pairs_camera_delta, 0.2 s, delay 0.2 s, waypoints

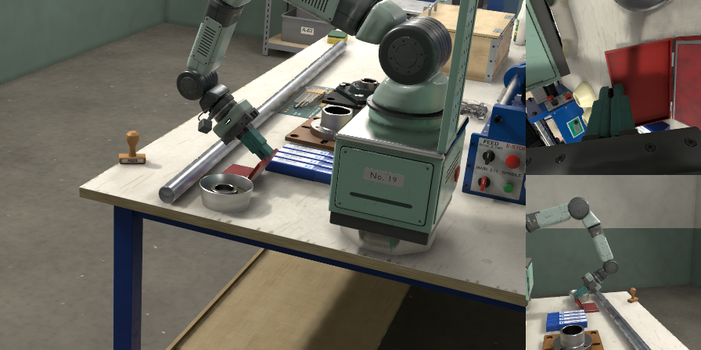R 6 -49 1968, 69 73 -2, -62 60 50, 5. Camera 1543, 7 -92 -38

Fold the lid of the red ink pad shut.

position x=+0 y=+1 z=-1 rotation rx=+0.1 ry=-0.1 rz=+0.1 grip=+40
